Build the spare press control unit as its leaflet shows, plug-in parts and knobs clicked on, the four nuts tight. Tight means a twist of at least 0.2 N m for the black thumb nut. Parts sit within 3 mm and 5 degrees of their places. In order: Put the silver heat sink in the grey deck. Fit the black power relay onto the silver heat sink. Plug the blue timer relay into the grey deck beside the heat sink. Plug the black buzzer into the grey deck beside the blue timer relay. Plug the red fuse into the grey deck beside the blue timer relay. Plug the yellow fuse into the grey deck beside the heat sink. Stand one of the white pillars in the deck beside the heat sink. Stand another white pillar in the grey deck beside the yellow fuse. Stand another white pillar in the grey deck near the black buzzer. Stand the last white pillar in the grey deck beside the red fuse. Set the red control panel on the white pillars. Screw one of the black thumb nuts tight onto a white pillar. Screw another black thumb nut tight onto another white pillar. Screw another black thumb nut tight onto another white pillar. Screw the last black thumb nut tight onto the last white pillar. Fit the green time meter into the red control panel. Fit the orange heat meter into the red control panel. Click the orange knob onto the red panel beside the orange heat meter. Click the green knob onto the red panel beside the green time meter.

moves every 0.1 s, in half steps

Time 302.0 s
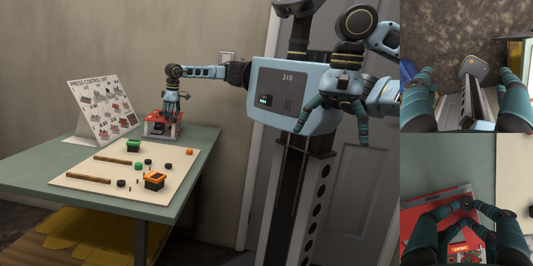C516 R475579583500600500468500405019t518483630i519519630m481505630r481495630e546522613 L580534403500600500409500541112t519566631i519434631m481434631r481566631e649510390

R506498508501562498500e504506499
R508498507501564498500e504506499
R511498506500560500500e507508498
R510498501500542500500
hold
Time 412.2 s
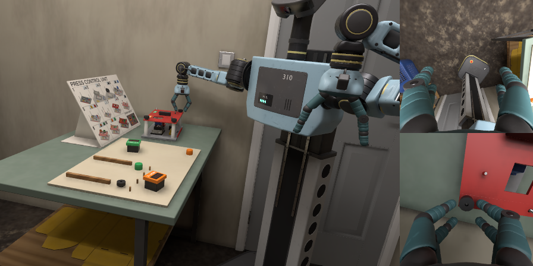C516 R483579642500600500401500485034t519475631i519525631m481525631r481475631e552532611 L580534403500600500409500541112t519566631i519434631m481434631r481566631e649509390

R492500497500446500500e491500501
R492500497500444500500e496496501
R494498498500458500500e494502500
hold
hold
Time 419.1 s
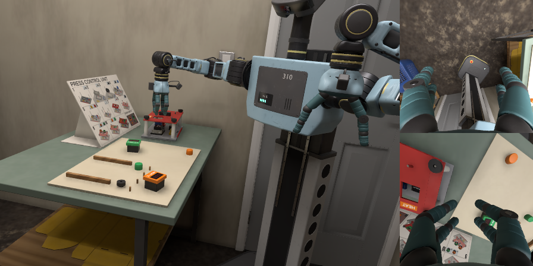C516 R465567560500600501532501405030t519477631i519523631m481523631r481477631e521520608 L580534403500600500409500541112t519566631i519434631m481434631r481566631e649509390

R481498372497414501500
R481500372498414499500
R483502372498412499500
R483502372498412499500
R485504373497412501500
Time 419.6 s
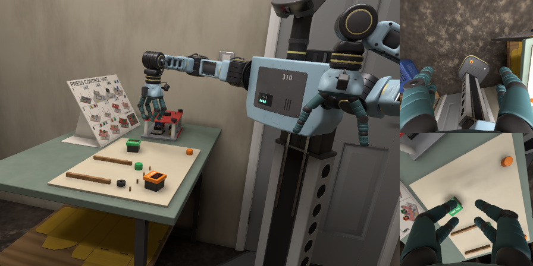C516 R461567533500600501582500443030t519477631i519523631m481523631r481477631e500517596 L580534402500600500409500541112t519566631i519434631m481434631r481566631e649509390

R485506373497412501500
R487508374497412501500
R487510374497412501500e435488398
R488512372497414501500e442488394
R488514372497414501500
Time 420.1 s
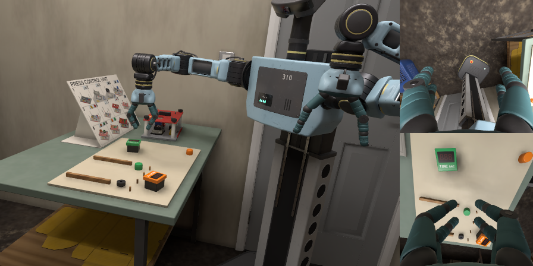C516 R458569503501600500600499510030t519477631i519523631m481523631r481477631e484515575 L580534402500600500409500541112t519566631i519434631m481434631r481566631e649509390

R490518372497414501500
R490520372497412503500
R489524374497412503500
R489528374497412503500
R492536373497414501500
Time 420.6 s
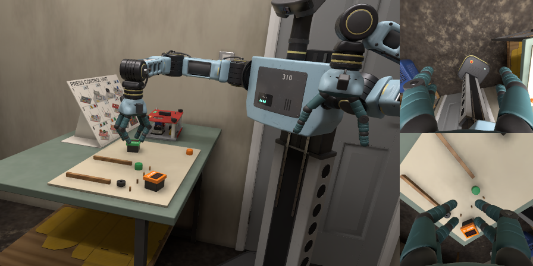C516 R455574476501600501574499567030t519477631i519523631m481523631r481477631e477515549 L580534402500600500409500541112t519566631i519434631m481434631r481566631e649510390

R491544375497414503500
R494560384497422503500
R495572401497432503500
R498574436497454503500
R497566470
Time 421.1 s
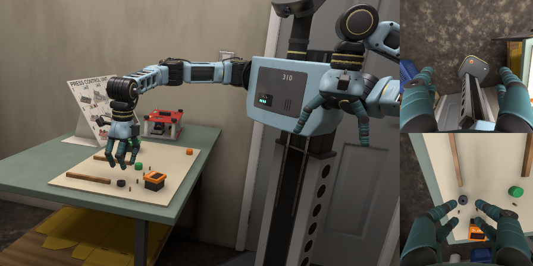C516 R454585454501600501532499595030t519477631i519523631m481523631r481477631e480522524 L580534402500600500409500541112t519566631i519434631m481434631r481566631e649510390

R498544493
hold
R499506504499500502500
hold
hold
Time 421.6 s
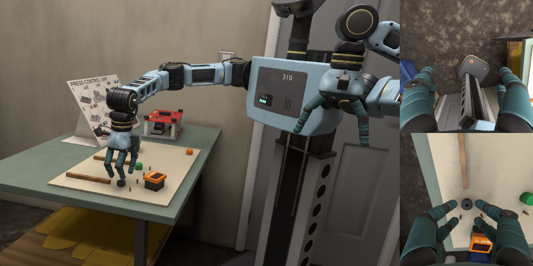C516 R454592452500600500525500597030t519477631i519523631m481523631r481477631e481524523 L580534402500600500409500541112t519566631i519434631m481434631r481566631e649510390

hold
hold
hold
R500500506
hold
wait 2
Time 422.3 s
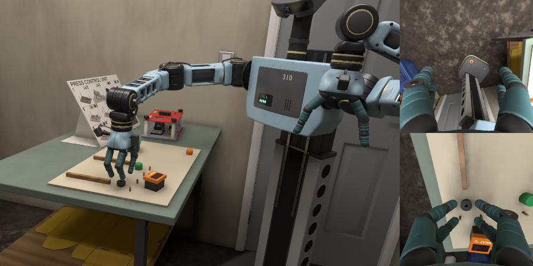C516 R453592452500600500525500597030t519477631i519523631m481523631r481477631e481524523 L580534402500600500409500541112t519566631i519434631m481434631r481566631e649510390

hold
R501518503
R501534503
R501548503
R502544501
R501532503
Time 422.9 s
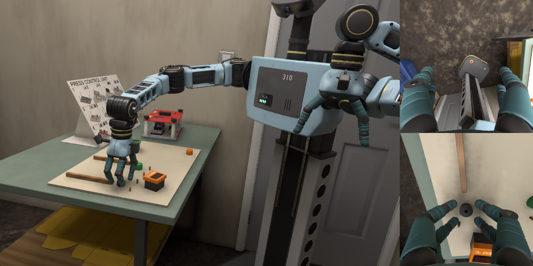C516 R453599452500600500526500597030t519477631i519523631m481523631r481477631e481527522 L580534402500600500409500541112t519566631i519434631m481434631r481566631e649510390

hold
hold
hold
hold
Rt500505500i500495500m500495500r500505500
R504498501
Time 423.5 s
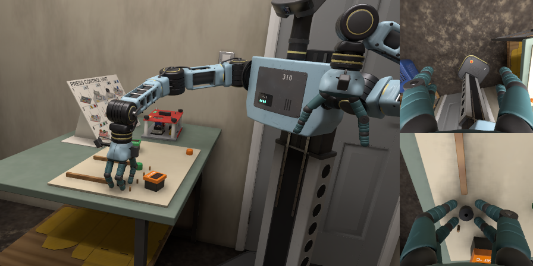C516 R453601452500600500525500597028t519478631i519522631m481522631r481478631e482528522 L580534402500600500409500541112t519566631i519434631m481434631r481566631e649510390

Rt500505500i500495500m500494500r500505500
Rt500505500i500495500m500494500r500505500
R501498503t500505500i500495500m500495500r500505500
Rt500505500i500495500m500494500r500505500
Rt500505500i500495500m500494500r500505500
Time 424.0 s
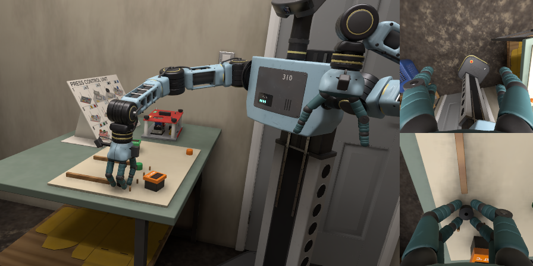C516 R454601452500600500525500597012t519486631i519514631m481513631r481486631e482528522 L580534402500600500409500541112t519566631i519434631m481434631r481566631e649510390

Rt500505500i500495500m500494500r500505500
Rt500505500i500495500m500494500r500505500
Rt500505500i500495500m500494500r500505500
Rt500505500i500495500r500505500
Rt500502499i500496498m500496498r500504498
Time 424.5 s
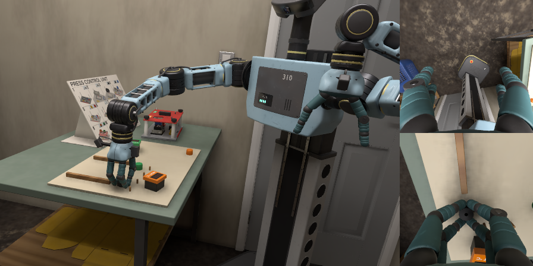C516 R454601452500600500525500597000t519493631i519508631m481506632r481492632e482528522 L580534402500600500409500541112t519566631i519434631m481434631r481566631e649510390

Rt500507497i500488495m500488494r500512495
Rt500510495i500485492m500484492r500516492
hold
Ri500489495r500512494
Ri500490495
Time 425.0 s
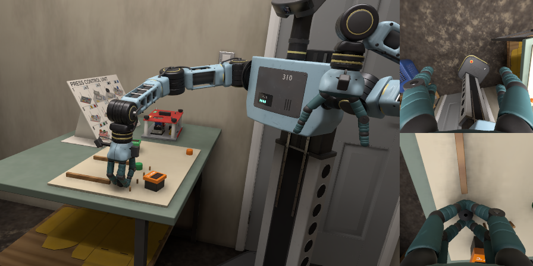C516 R454601452500600500525500597000t519497629i519503629m481502630r481496630e482528522 L580534402500600500409500541112t519566631i519434631m481434631r481566631e649510390

hold
hold
hold
hold
hold
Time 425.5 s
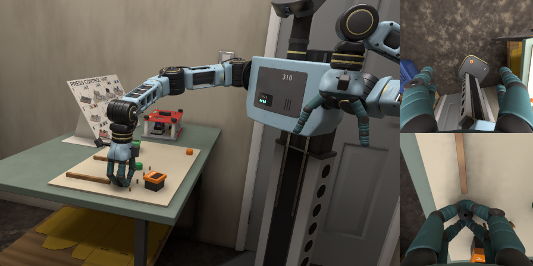C516 R454601452500600500525500597000t519497629i519503629m481502630r481496630e482528522 L580534402500600500409500541112t519566631i519434631m481434631r481566631e649510390

hold
hold
hold
hold
R501492503
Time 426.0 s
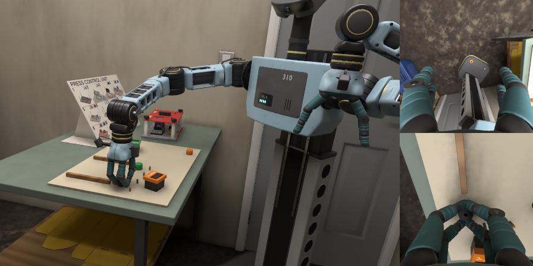C516 R454601452500600500525500597000t519497629i519503629m481502630r481495630e482528522 L580534402500600500409500541112t519566631i519434631m481434631r481566631e649510390

R501478503
R501460503
R501446503
R499438502
R501440504
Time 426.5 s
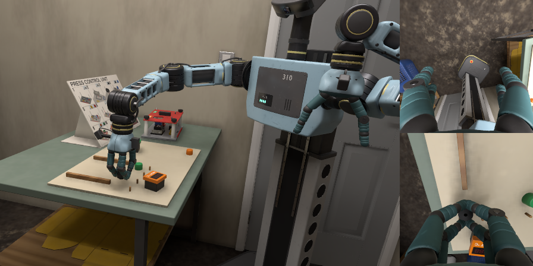C516 R454593452500600500525500597000t519497629i519503630m481502630r481495631e481525523 L580534402500600500409500541112t519566631i519434631m481434631r481566631e649510390

R499452502i500488494r500513493
Rt499507497m500487493r500514493
R499488502
Rt499509496i500486493m500485492r500516492
Rt499510495i500484491m500484490r500518490
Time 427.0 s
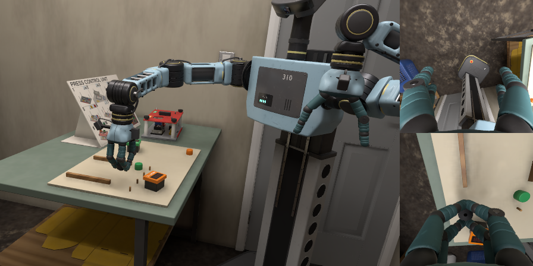C516 R453587452500600500525500597000t519497630i519503630m481501630r481495631e480522524 L580534402500600500409500541112t519566631i519434631m481434631r481566631e649510390

hold
R502498507i500483490r500519489
R503490524500496500500m500483491
R503480549500492500500m500484491
R500468582500486500500e482476587
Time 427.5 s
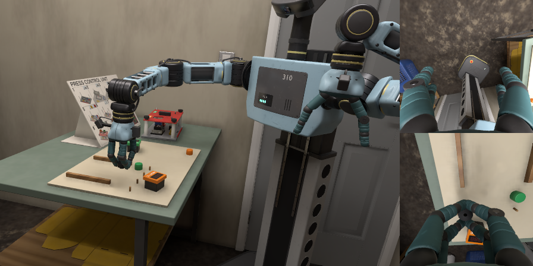C516 R454586454500600500524500597000t519497630i519503630m481501630r481495631e479521527 L580534402500600500409500541112t519566631i519434631m481434631r481566631e649510390

R500460608498482499500
R501456625499480497500
R502458633501478498500i500484491
R502460635501478498500
R501462637503478499500m500484491
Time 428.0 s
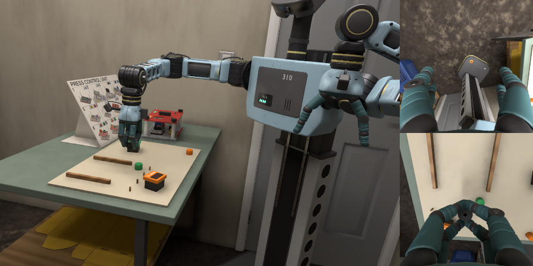C516 R454577480499600499509501600000t519497630i519503630m481501629r481494631e477516553 L580534402500600500409500541112t519566631i519434631m481434631r481566631e649510390

R503464638503478497500
R503466638503476497500m500485491
R503470638501476498500m500484491
R502474640501476498500
R502478640503478499500
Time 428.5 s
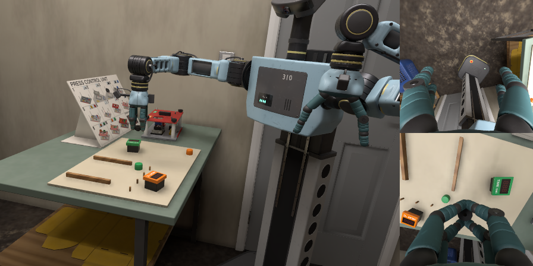C516 R454570508500600499493501600000t519497630i519503630m481500629r481494631e486516579 L580534402500600500409500541112t519566631i519434631m481434631r481566631e649510390

R502480640503478499500
R502484640503476499500
R502488640501476498500m500485491
R503490642501476498500
R503494642503476499500e581512561
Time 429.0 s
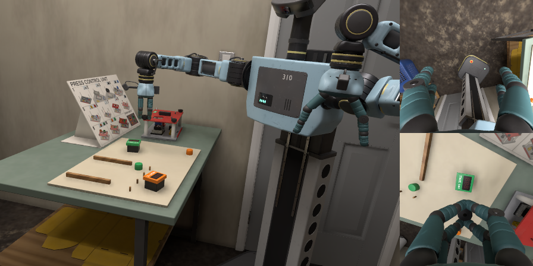C516 R454567538500600499476501597000t519497630i519503630m481500629r481493632e502517598 L580534403500600500409500541112t519566631i519434631m481434631r481566631e649510390

R503496642503476499500e580514552
R502498640503476499500e576516544
R502498640500478500500e572514537
R503502642502478501500e570512531
R503502642502476501500e563508525
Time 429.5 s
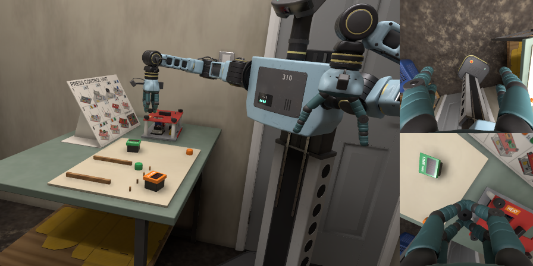C516 R454567567500600499460501592000t519497630i519503630m481499629r481493632e519520608 L580534403500600500409500541112t519566631i519434631m481434631r481566631e649509390

R504502640503476499500e554504520
R502502640503476499500e544502514
R502504642502476501500e540504511
R503504642502476501500e531502508
R503504642500476500500e522500505
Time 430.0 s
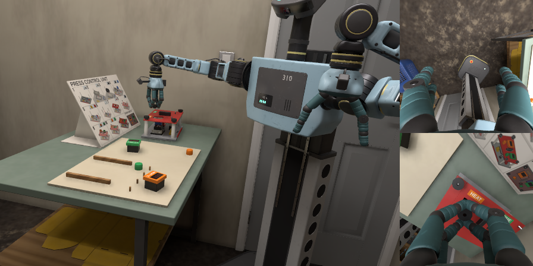C516 R454568597501600499444501583000t519497630i519503630m481499629r481493632e529521611 L580534403500600500409500541112t519566631i519434631m481434631r481566631e649510390

R504506640502478501500e509496503
R504506640502478501500e502496501
R504508640502476501500e488496498
R502510640502476501500e477496494
R502512635502476501500e465492491
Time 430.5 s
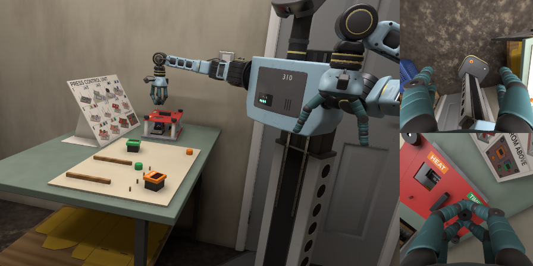C516 R454569623501600498432502573000t519497630i519503630m481499629r481493632e528520611 L580534403500600500409500541112t519566631i519434631m481434631r481566631e649509390

R502516627504478501500e456492487
R503522600504484501500e458496486
R503528566504490501500e468502489
R501522534
R501510515
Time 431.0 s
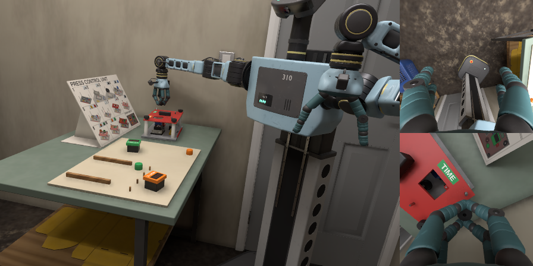C516 R455574645501600498424502564000t519497630i519504630m481499629r481492632e520520608 L580534403500600500409500541112t519566631i519434631m481434631r481566631e649510390

hold
hold
hold
hold
hold
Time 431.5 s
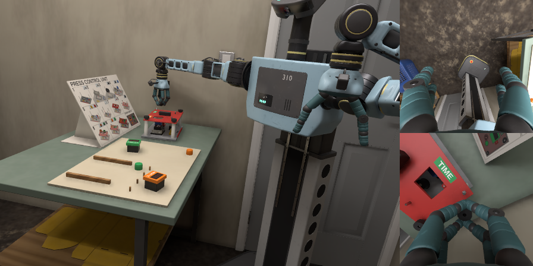C516 R455575646501600499423501564000t519497630i519504630m481499628r481492632e520520608 L580534403500600500409500541112t519566631i519434631m481434631r481566631e649510390

R503498497
R504498495
hold
hold
hold
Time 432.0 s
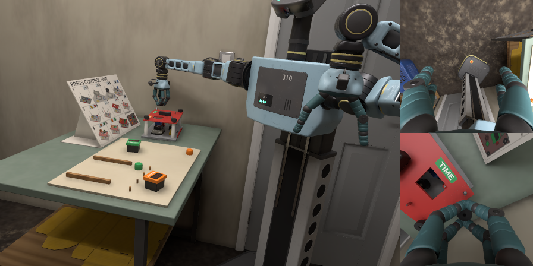C516 R455575646501600500423501564000t519497630i519504630m481498628r481492632e521520608 L580534403500600500409500541112t519566631i519434631m481434631r481566631e649510390

R494500487
R482502477
R475504468500498500500
R475504468
R485506476
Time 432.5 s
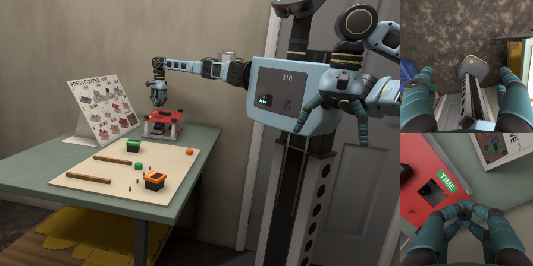C516 R451575642501600500423501564000t519497630i519504630m481498628r481492632e519520608 L580534403500600500409500541112t519566631i519434631m481434631r481566631e649510390

R492508487
R499510496499500502500
R501510498
R503508499
hold
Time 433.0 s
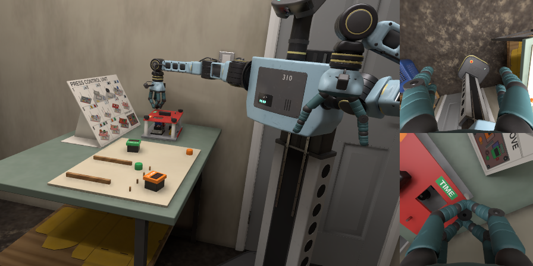C516 R450578640501600499423501564000t519497630i519504630m481498628r481491633e518520607 L580534403500600500409500541112t519566631i519434631m481434631r481566631e649510390

Ri500482490
hold
hold
R504500499502492501500
R505504497502484501500t500508496i500485492m500489494r500520489
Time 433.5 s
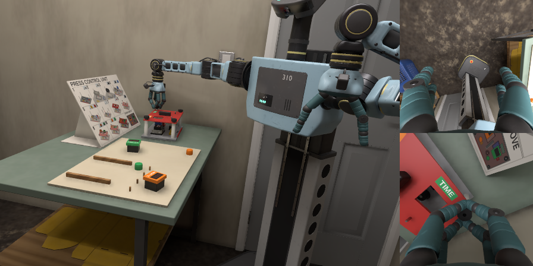C516 R450578640501600499422501563000t519497630i519504631m481498628r481491633e519520608 L580534403500600500409500541112t519566631i519434631m481434631r481566631e649510390

R505504497502478501500t500507497i500488493m500492496r500518491
R505504497499480502500
R505502497499486502500i500486493m500491495r500518491
Ri500486493
Rt499508496i500483492m500488494r500521489
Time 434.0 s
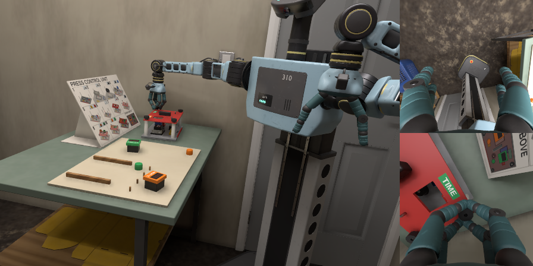C516 R450579640500600500415500553000t519498630i519506631m481499629r481490633e520520608 L580534403500600500409500541112t519566631i519434631m481434631r481566631e649510390

Rt499509495i500481490m500486492r500523487
Rt499510495i500480489r500524487
hold
R503498499501514498500
R503498499501540498500e497506497
R503498499500578500500
R504498499500612500500
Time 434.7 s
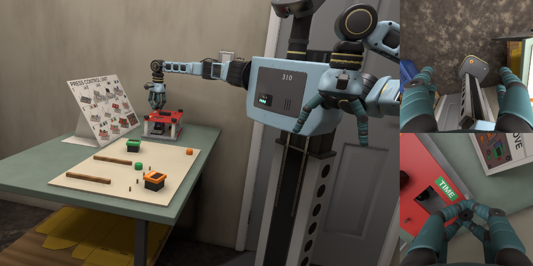C516 R450579640500600500422500563000t519498630i519505631m481499628r481490633e520521608 L580534403500600500409500541112t519566631i519434631m481434631r481566631e649509390

R505498497500634500500
R503498497500644500500e500506500
R503498497500646500500
R503498499500648500500
R503498499500648500500m500485492
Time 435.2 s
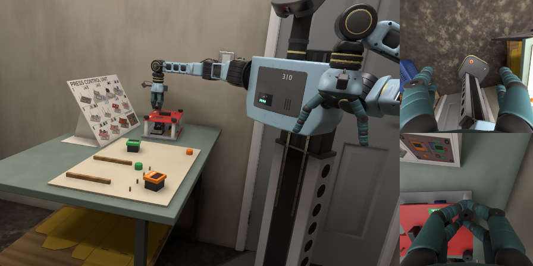C516 R450579640500600500519500598000t519498630i519505631m481499628r481490633e520521608 L580534403500600500409500541112t519566631i519434631m481434631r481566631e649509390

R503498499500648500500e500500500
R503498497500648500500
R501498498500648500500
R501498498500648500500e503504499
R501498498500646500500
